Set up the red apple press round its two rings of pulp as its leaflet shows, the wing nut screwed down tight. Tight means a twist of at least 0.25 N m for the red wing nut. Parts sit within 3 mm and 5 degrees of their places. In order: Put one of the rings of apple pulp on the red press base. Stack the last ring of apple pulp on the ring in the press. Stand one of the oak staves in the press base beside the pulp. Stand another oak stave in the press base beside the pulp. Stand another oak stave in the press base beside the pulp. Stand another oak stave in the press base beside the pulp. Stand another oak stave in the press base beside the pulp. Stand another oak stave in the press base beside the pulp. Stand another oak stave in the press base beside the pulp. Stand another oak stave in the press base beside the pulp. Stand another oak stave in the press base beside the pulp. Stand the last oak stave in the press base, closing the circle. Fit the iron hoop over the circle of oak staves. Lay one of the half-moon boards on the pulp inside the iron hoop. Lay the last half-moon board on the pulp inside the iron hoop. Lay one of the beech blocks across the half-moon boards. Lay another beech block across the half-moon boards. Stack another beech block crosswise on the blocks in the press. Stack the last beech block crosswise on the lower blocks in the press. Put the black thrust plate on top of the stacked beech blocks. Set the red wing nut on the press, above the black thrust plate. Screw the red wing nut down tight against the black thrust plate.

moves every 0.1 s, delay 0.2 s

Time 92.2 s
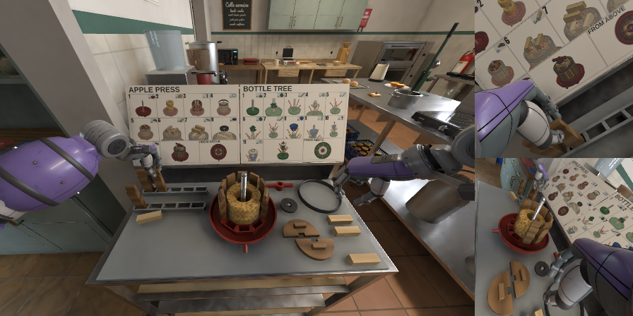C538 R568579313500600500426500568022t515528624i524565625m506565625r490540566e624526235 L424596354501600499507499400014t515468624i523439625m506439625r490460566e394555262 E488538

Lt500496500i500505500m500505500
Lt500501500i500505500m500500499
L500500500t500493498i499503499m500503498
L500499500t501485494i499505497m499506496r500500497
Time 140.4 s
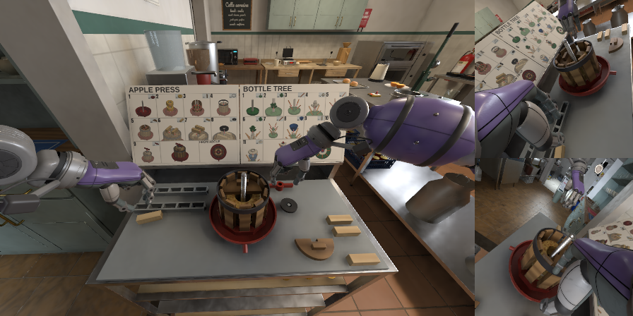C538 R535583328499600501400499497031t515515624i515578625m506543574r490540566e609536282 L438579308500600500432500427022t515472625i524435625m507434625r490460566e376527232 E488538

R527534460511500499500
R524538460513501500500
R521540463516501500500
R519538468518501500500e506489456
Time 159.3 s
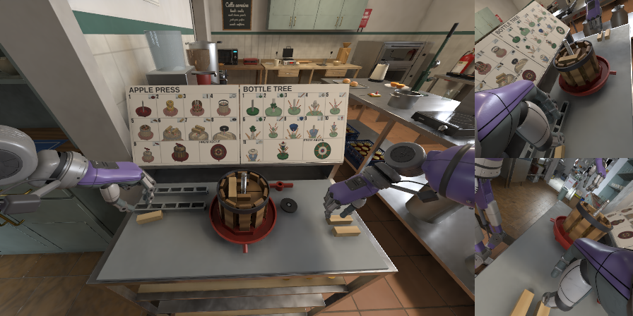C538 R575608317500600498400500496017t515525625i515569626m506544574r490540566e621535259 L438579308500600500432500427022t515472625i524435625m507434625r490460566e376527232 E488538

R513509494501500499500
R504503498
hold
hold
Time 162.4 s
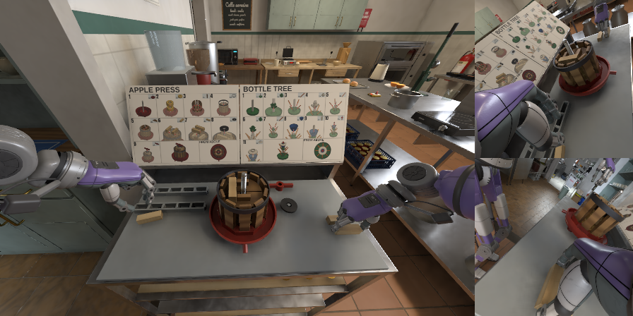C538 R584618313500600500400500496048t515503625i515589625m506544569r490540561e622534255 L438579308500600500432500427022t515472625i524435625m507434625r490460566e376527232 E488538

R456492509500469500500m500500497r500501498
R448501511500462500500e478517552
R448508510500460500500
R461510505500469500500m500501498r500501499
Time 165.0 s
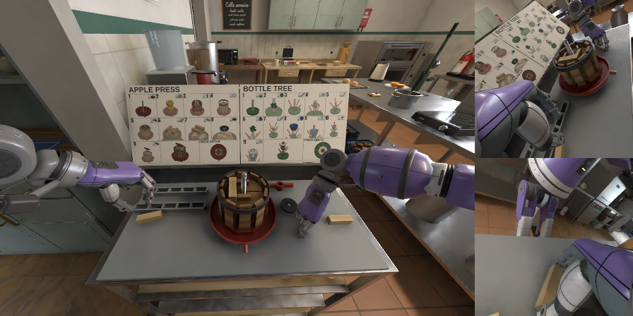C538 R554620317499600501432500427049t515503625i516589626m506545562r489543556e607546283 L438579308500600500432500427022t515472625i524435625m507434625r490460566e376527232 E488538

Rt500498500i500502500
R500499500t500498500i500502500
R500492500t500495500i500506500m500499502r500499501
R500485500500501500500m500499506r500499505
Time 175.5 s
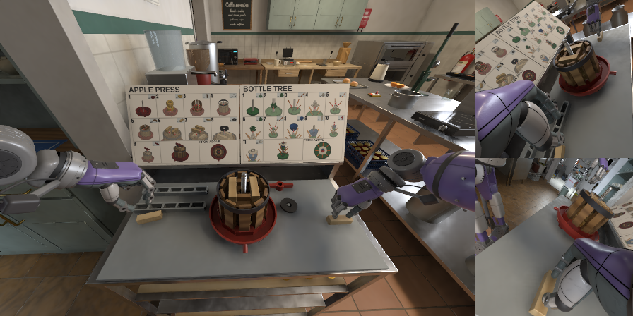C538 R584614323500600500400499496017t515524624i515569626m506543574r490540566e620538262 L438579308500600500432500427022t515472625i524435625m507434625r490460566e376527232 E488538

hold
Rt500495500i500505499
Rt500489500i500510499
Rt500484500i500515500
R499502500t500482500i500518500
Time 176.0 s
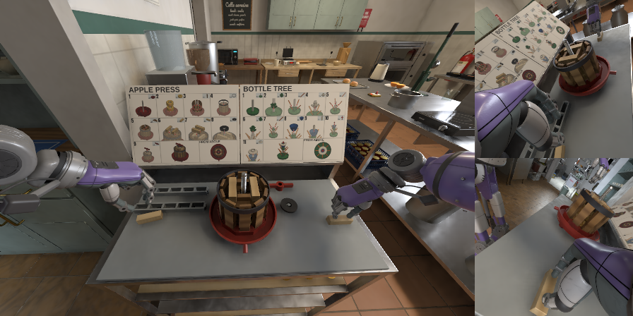C538 R584615323500600500400500496020t515522624i515571625m506543574r490540566e620538262 L438579308500600500432500427022t515472625i524435625m507434625r490460566e376527232 E488538

R499506501t500482500i500518500
R499510501501500500500t500486500i500514500
R499511500
R499510499
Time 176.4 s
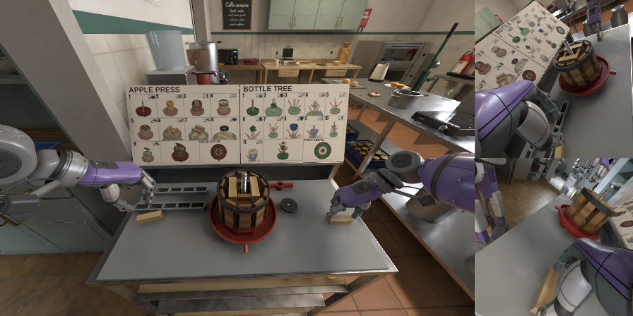C538 R584616323500600500400500496052t515501624i515593625m506543575r490540566e619539263 L438579308500600500432500427022t515472625i524435625m507434625r490460566e376527232 E488538

R500506500
hold
hold
hold
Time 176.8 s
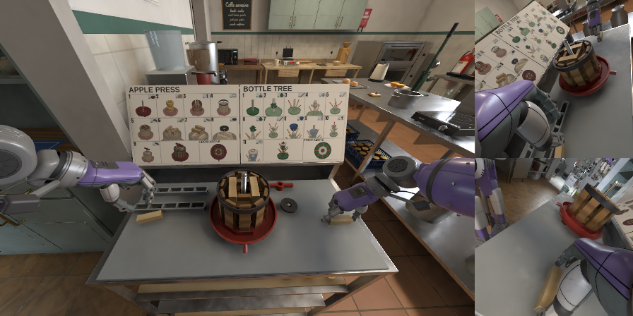C538 R584620323500600501400500496060t515496624i515598625m506543575r490540566e619540263 L438579308500600500432500427022t515472625i524435625m507434625r490460566e376527232 E488538

R500501500t500506500i500495500
R500502500499501500500t500511500i500489500
Rt500512500i500489500
Rt500501500i500501500
Rt501507501i501494501m500500498r500500499
Rt500516501i501484501m501500497r500500497
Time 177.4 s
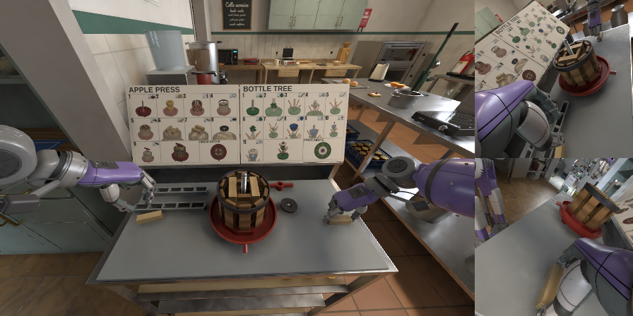C538 R584621323500600500400500496049t515503624i515591625m506543575r490540566e619541264 L438579308500600500432500427022t515472625i524435625m507434625r490460566e376527232 E488538

Rt501522500i502478500
Rm500500497r500500497
Ri501479499m500500497r500500497
R500498500m500500497
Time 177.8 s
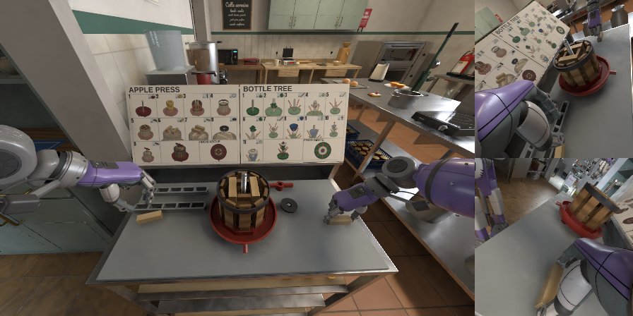C538 R584620323500600500400500496047t515505625i515590626m506543572r490540563e619541264 L438579308500600500432500427022t515472625i524435625m507434625r490460566e376527232 E488538

R500490500m500500497r500500497
R500482500t501521499m500500497r500501497
R497477501
R492475501m500500497r500501498
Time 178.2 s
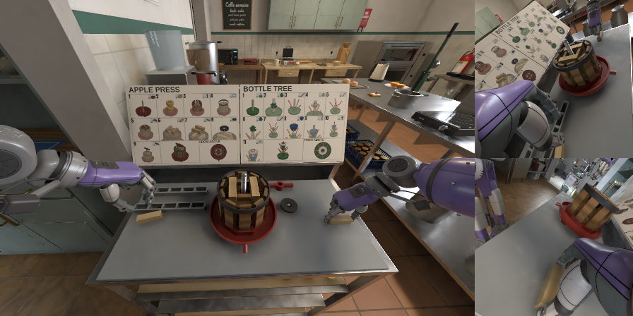C538 R584620323500600500400500496047t515505625i515590626m506543569r490540561e619540263 L438579308500600500432500427022t515472625i524435625m507434625r490460566e376527232 E488538

R481470503
R470464506m500501497r500501498
R461461508
R456462510
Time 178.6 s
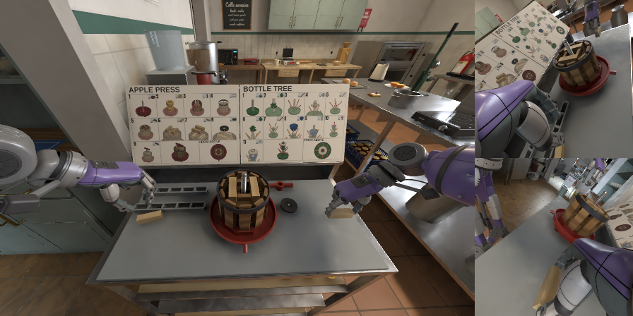C538 R579608324500600500400500496047t516504625i515590626m506543565r490542557e620537261 L438579308500600500432500427022t515472625i524435625m507434625r490460566e376527232 E488538

R454466511
R452469512
R449472513
R447475513e479506535
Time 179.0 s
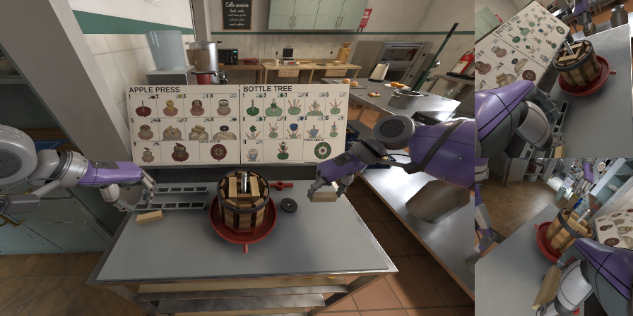C538 R561591328500600500400500496048t516504625i515590626m506544563r490542556e618538267 L438579308500600500432500427022t515472625i524435625m507434625r490460566e376527232 E488538

R446479513e476504536
R446483513e472504536
R445488511e469504535
R443490509
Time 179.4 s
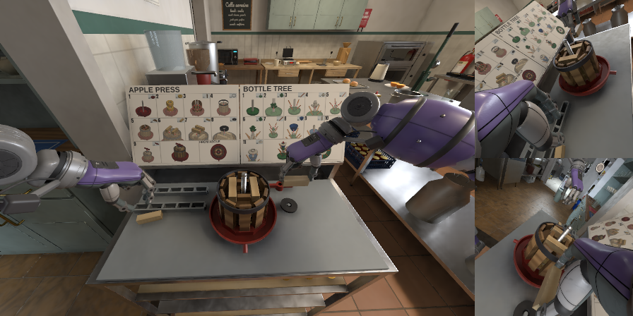C538 R541581333500600500400500496048t516504625i515590626m506544563r490542556e609541282 L438579308500600500432500427022t515472625i524435625m507434625r490460566e376527232 E488538

R444495503
R449498497
R461501493
R477501493
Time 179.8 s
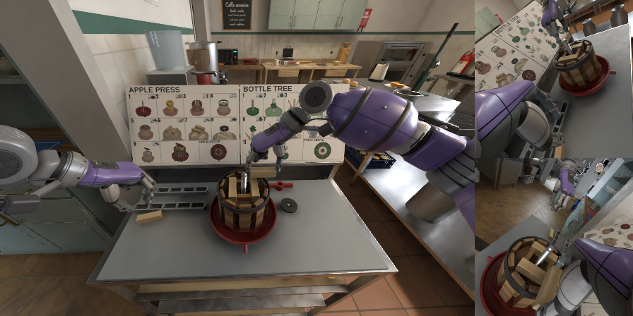C538 R514576337500600499400500497048t516504625i515590626m506544563r490542556e594543296 L438579308500600500432500427022t515472625i524435625m507434625r490460566e376527232 E488538

R488500495
R496500498
hold
hold
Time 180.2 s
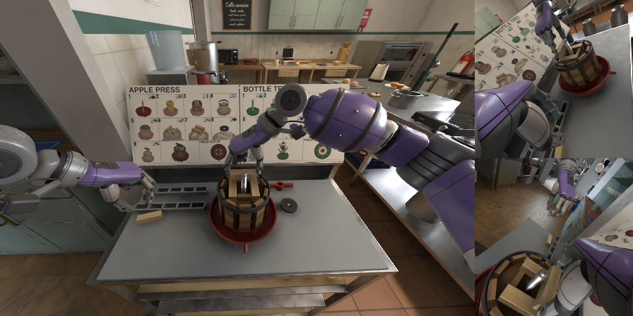C538 R502577334500600500400500497048t516504625i515590626m506544563r490542556e587544301 L438579308500600500432500427022t515472625i524435625m507434625r490460566e376527232 E488538

Rt500521499m500501499r500501500
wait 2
R502501500501499500500
R503503499501498501500
R502506499
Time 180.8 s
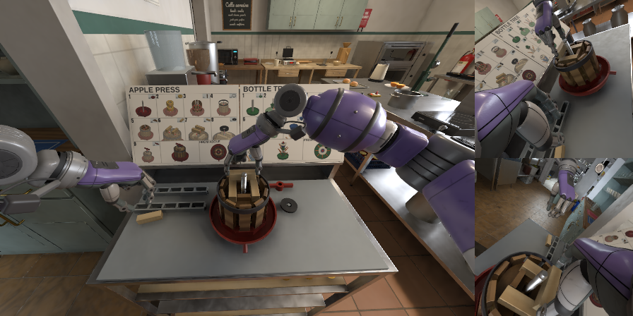C538 R502577334500600500400500496048t515505625i515590626m506545562r490543556e587544301 L438579308500600500432500427022t515472625i524435625m507434625r490460566e376527232 E488538

R501507500
R500505500
R500503500
hold
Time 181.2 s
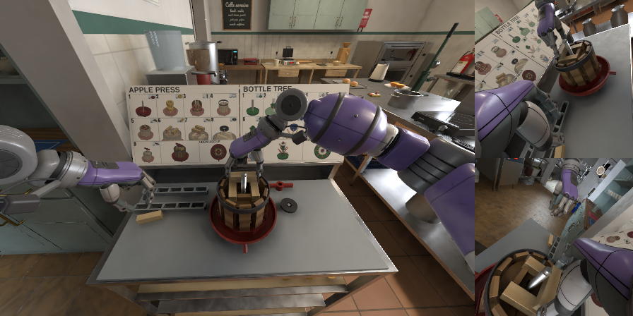C538 R503579334499600500400499495048t515505625i515590626m506545562r490543556e588545300 L438579308500600500432500427022t515472625i524435625m507434625r490460566e376527232 E488538

hold
Lt500501500i500498501m499501500
Lt500510502i499488503m499507496
Lt500524502i498474503m498519478
Lt500534499i495469499m499520461
Lt500530497i495472496m499514460
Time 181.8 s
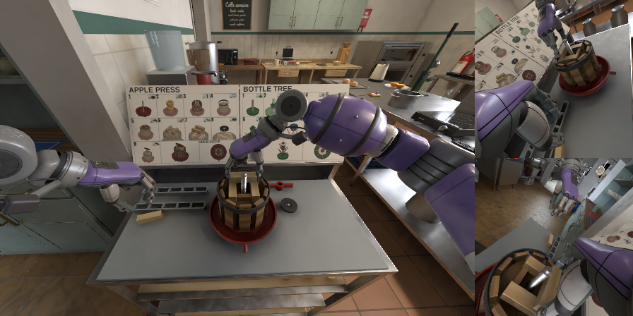C538 R503579334499600501400499495048t515504625i515590626m506545562r490543556e588546300 L438579308500600500432500427025t515474625i524431626m506436624r490460566e376527232 E488538

Lt500520496m501504472
Lt500509498i498490497
Li496496498m501500495
Lm500500498
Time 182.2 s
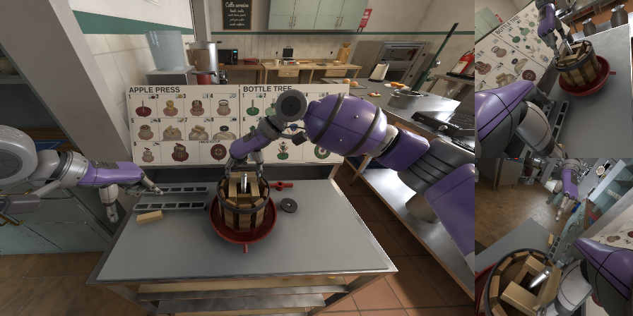C538 R503579334499600501400499495048t515504625i515590626m506545562r490543556e588546300 L438579308500600500432500427066t515509624i519399626m505457580r490460566e376527232 E488538

hold
Rt500511500i501490500 L498505502501503502500t500495501i499504501m500500499
Rt499500500i500499500 L495513505504507505500i500507501
R500500500t500499500i500501500 L491524510508511507500t500495501
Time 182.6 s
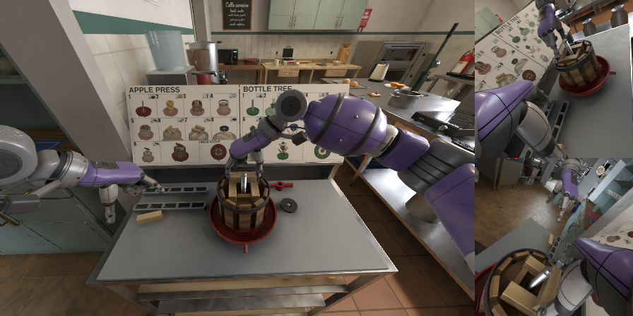C538 R503579334499600501400499495048t515504625i515590626m506545562r490543556e588546300 L438579308500600500432500427071t515512623i515395624m506456575r490460566e376527232 E488538

R500500500t500498500i500501500 L487535514512516509500t500496501i500505501
Rt500498500i500502500 L484542517514518510500i500500501
Rt500498500i500502500 L483544518515517510500t500498500
R500496500t500498500i500503500 L482545518515518509500
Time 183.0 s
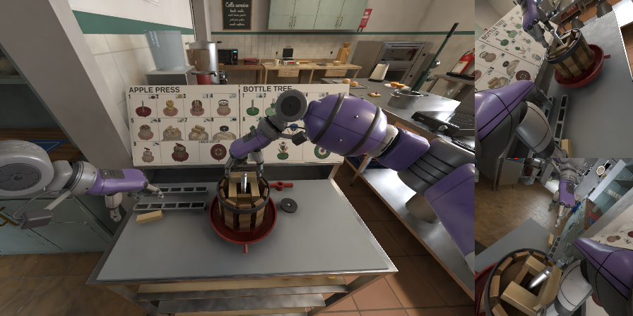C538 R503579334499600501400499495051t515502625i515592626m506545562r490543556e588546300 L434589313491599512421500439062t515506624i515402625m506456574r490460566e376531234 E488538

R500488500t500498500i500503500m500499504r500499503e501492501 L482543516516518507500e502514504
R504483500500503500500t500497500i500503500m500498507r500498506 L484535513514515506500
R511484498500507500500t500497500m500499508r500497507 L489523509511511504500
R523486494500516500500m500499507r500498506 L495514505507507502500
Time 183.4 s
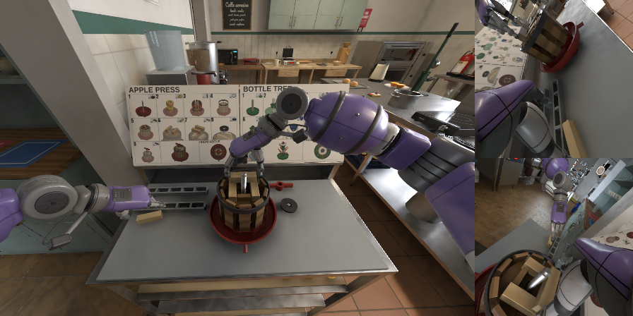C538 R503577334499600501400499495055t515500625i515595625m506545563r490543556e588544300 L426608321485592536407500462060t515504624i515402626m506456574r490460566e377537236 E488538

R538487490500528500500m500500505r500499504 L498506502
R548492484500534500500r500500503 L499501500501501501500
R551500479499533500500m500500502 L500500499
R553507477499529500500
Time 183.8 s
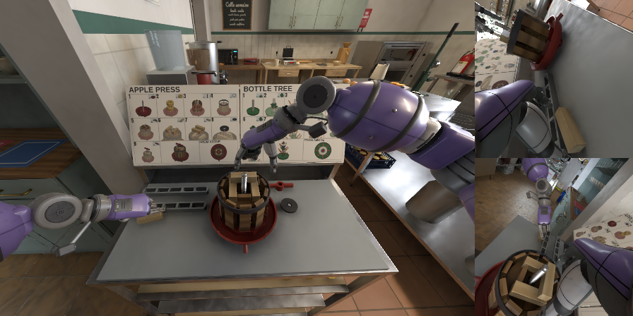C538 R513570331499600501402499520058t515497625i515597625m506543572r490540564e599540292 L423615324487587548404500473060t515504624i515402626m506456574r490460566e378541236 E488538

R553512478499522500500
R553514480499514500500
R554513482499509499500
R554511483499507499500e513483442
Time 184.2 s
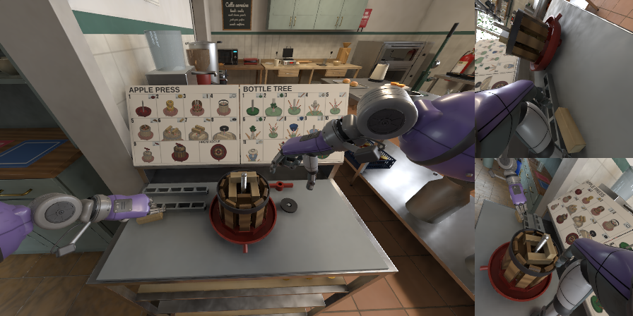C538 R533572323499600501417499556058t515497625i515597625m506543574r490540566e617535268 L423615324486587548404499473060t515504624i515402626m506456574r490460566e377541236 E488538

R552510485500504500500
R544508488500502500500
R532506492
R519503497
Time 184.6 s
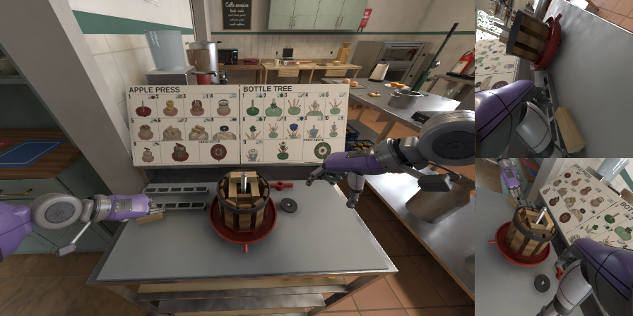C538 R559578315500600501426499567058t515497625i515597625m506543574r490540566e624527242 L423615324486587548404499473060t515504624i515402626m506456574r490460566e377541236 E488538

R507501499
hold
hold
L500506500500499499500
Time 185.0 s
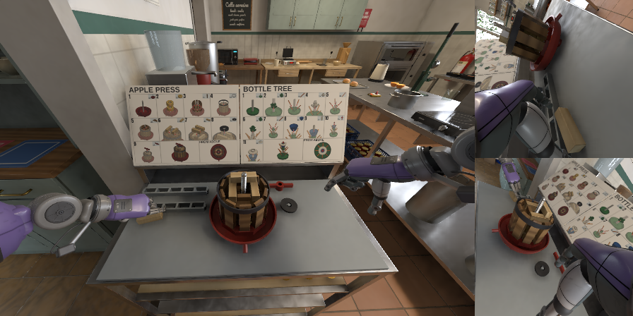C538 R568579313500600501427499568058t515497625i515597625m506543574r490540566e624525234 L423615324486587548404499473060t515504624i515402626m506456574r490460566e377541236 E488538

L500512500500498499500
L500514500
L500511500
L500507499
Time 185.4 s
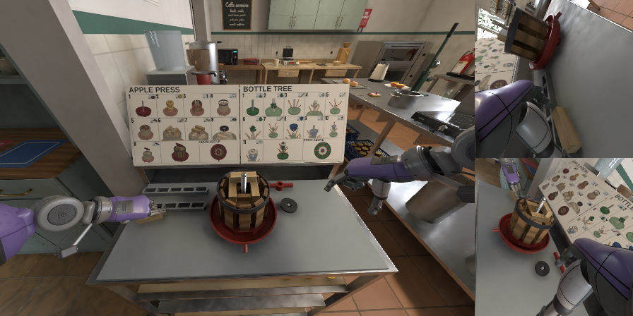C538 R568579313500600500427500568058t515497625i515597625m506543574r490540566e624525234 L423617324486587548404500472060t515504624i515402626m506456574r490460566e378542237 E488538

L501502500
hold
hold
L500501500501499500500t500497500i500501499
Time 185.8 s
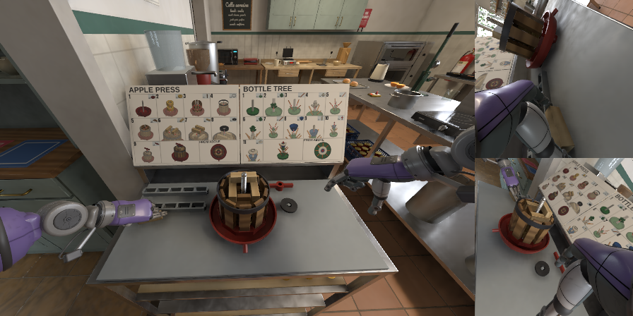C538 R568579313500600500427500568058t515497625i515597625m506543574r490540566e624525234 L423620324486587548404500472060t515504624i515402626m506456574r490460566e378544238 E488538

Lt500491500i500507499
Lt500488500i500511500
Lt500490500i500511500
Li500506501m500500499
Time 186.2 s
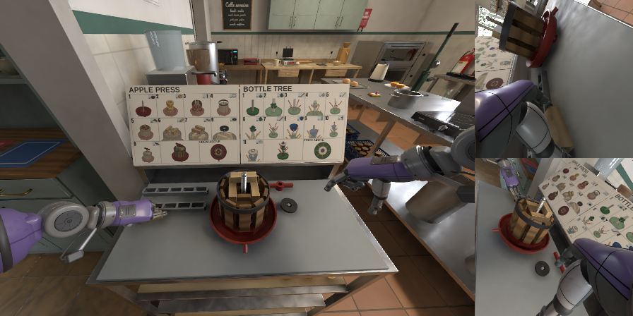C538 R568579313500600500427500568058t515497625i515597625m506543574r490540566e624525234 L423621324486586548404500471056t515501624i515404625m506456574r490460566e378544237 E488538

Lt501487500i501514500m500500497r500500497
Lt501478499i502522500
Lt501478499m500500497r500500497
Lt500475499i501523499m500500497r500500497
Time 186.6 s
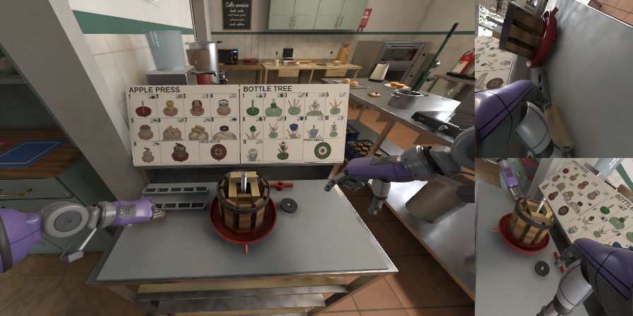C538 R568579313500600500427500568058t515497625i515597625m506543574r490540566e624525234 L423621324486586548404500471048t516496624i515410625m506456573r490460564e378544237 E488538

L499499500t501475498m500500497
L499490500m500500497r500500497
L501480500m500500497r500499497
L506475499
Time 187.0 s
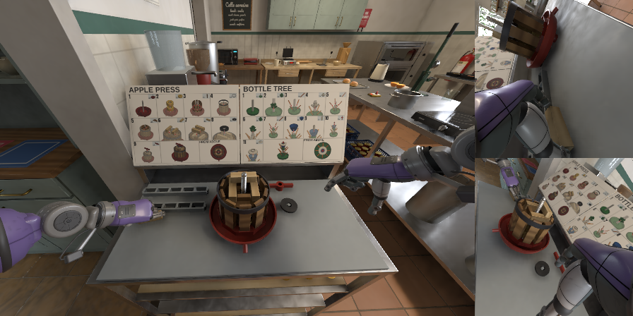C538 R568579313500600500427500568058t515497625i515597625m506543574r490540566e624525234 L423620324486586548404500471047t515495624i515410626m506456569r490460561e378544237 E488538

L513472498t501476498m500500497r500499497
L527467496500501500500e500485504
L539461495500502500500m500500497r500499498
L547459494499502500500
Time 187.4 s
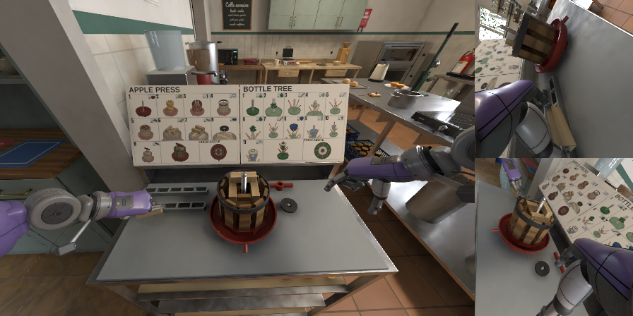C538 R568579313500600500427500568058t515497625i515597625m506543574r490540566e624525234 L427609324486586548404500471047t515495624i515410626m506456566r490459557e377540235 E488538

L550461493499502500500
L552464493500503500500m500499499r500499500
L553468494500503500500
L556471494500503500500e518488537
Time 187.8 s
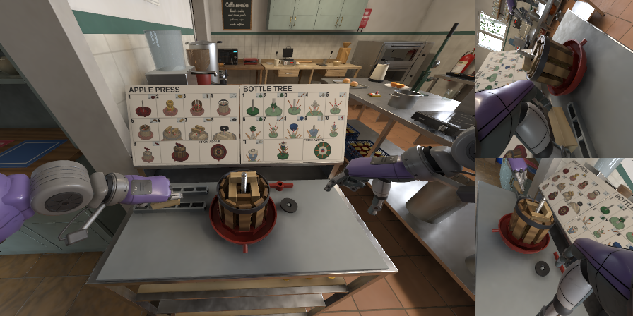C538 R568579313500600500427500568058t515497625i515597625m506543574r490540566e624525234 L448591321487586549403500474047t515495624i515410626m506456563r490458556e378534241 E488538

L559474494500504499500e524486541
L560479494500505499500
L560485496500506500500
L560493500500508500500
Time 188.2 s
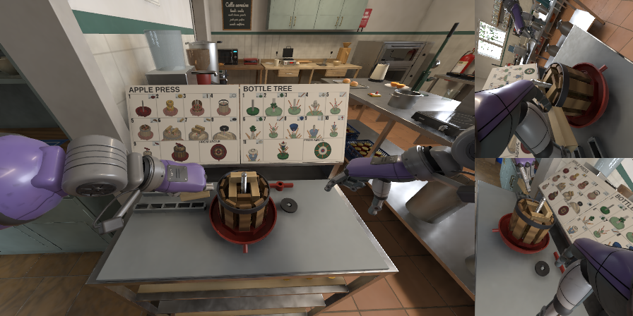C538 R568579313500600500427500568058t515497625i515597625m506543574r490540566e624525234 L472579318490586549402500479047t515495624i515410626m506455563r490457556e386529256 E488538

L555499504500510500500
L543501507500509499500e533498527
L527501509500506499500
L513500506
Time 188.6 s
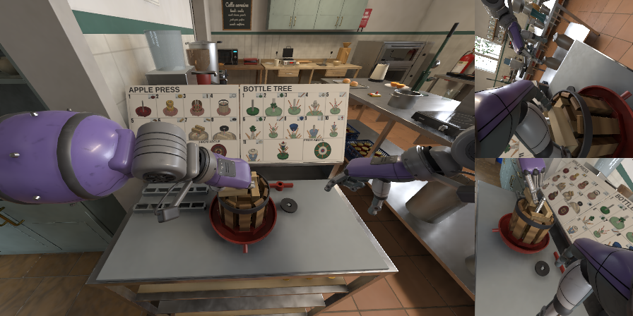C538 R568579312500600500427500568058t515497625i515597625m506543574r490540566e624525234 L497577319495587550400499492047t515495624i515410626m506455563r490457556e402527275 E488538

L504500502500502500500
hold
hold
hold
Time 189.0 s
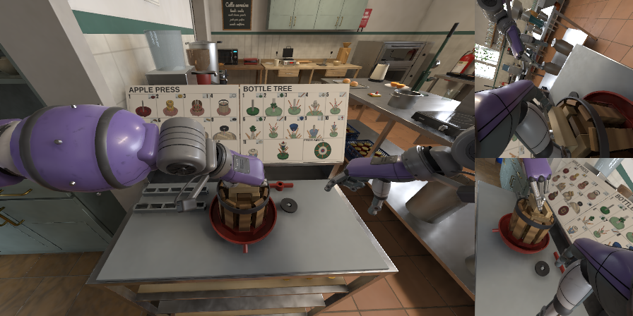C538 R568579312500600500427500568058t515497625i515597625m506543574r490540566e624525234 L503577321498587550400500496047t515495624i515410626m506455563r490457556e408526279 E488538

L500501501498499499500
L501503502497499499500
L501507502498500500500
L500509501
L499506500
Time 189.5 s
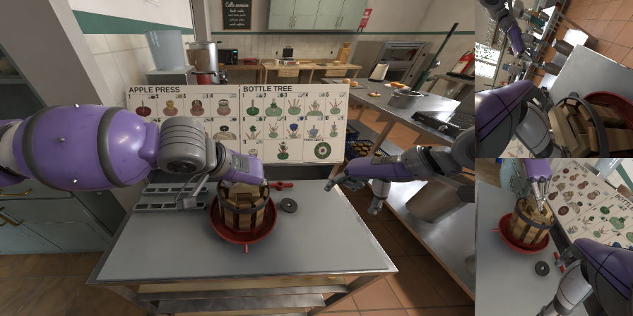C538 R568579313500600500427500568058t515497625i515597625m506543574r490540566e624525234 L503577322498588548400501495047t515495624i515410626m506455563r490457556e408527279 E488538

L499503500
L500503500499500500500
hold
hold
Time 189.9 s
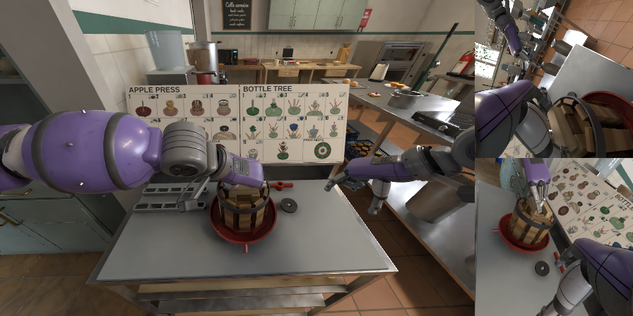C538 R568579313500600500427500568058t515497625i515597625m506543574r490540566e624525234 L503579322498588548400500496047t515495624i514410625m506455563r490457556e408528280 E488538

L500501500
L500499500
hold
hold
hold
